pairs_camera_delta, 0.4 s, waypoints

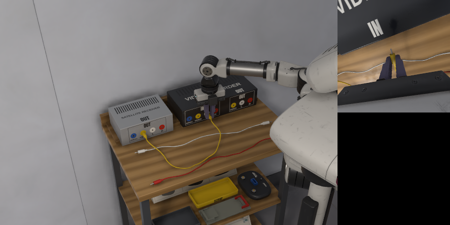R 161 10 1781, 5 80 60, 96 -21 19, 11. Base. Camera 1143, -5 -80 -59

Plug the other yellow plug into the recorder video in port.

position x=-27 y=+21 z=+21 rotation rx=-0.4 ry=-5.6 rz=-4.2 grip=-11 | base forward=+0 left=+0 turn_left=+0.0
